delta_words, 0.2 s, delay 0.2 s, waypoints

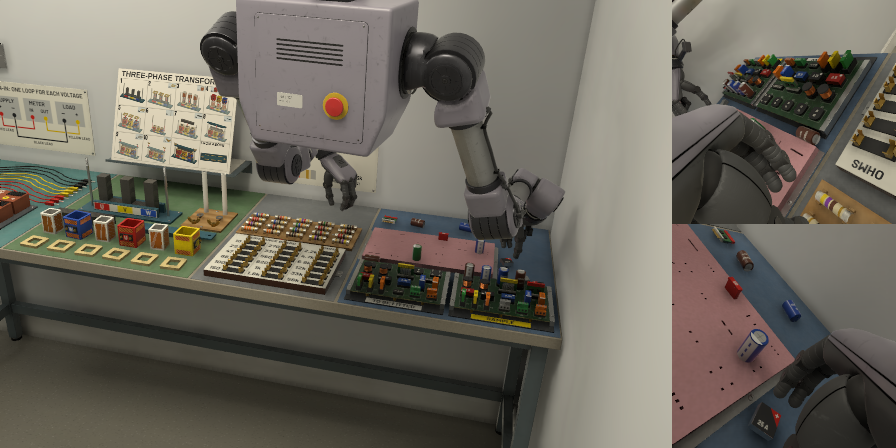R 505 794 1579, -1 100 0, -16 0 99, 47, tips 15 16 125, 23 78 126, 5 79 126, -11 40 66, -27 38 59. L 30 732 1709, 1 100 1, -76 0 65, 30, tips 15 -24 124, 22 -69 125, 5 -69 126, -11 -40 66, -27 -38 60. Base. Camera 844, 1 42 91, 100 -3 0

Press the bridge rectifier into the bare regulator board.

R right 3 down 3 away 2 tipaway 0 close 4t500502500i500498500m500497500r500500500l500500500 L left 1 up 1 tipaway 0t500500500i500500500r500500500l500500500 B500500500
